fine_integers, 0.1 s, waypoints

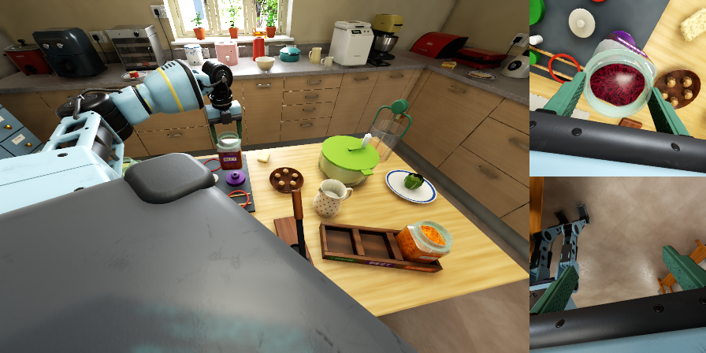R 286 -459 352, -23 0 -97, 0 -100 0, 110. L 430 532 247, 0 0 -100, 90 -44 0, 79. Base. Head 42 46. Camera 105 55 619, 52 46 -72, 67 -74 0
28573,-45941,35165,31174,18,-3600,11000,43045,53176,24694,-26653,-16594,54,7937,0,0,0,7324,8037

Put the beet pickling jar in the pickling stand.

28509,-46005,35182,31225,24,-3352,11000,43626,50200,25389,-26826,-16330,40,6990,46,-46,-1,7148,8038
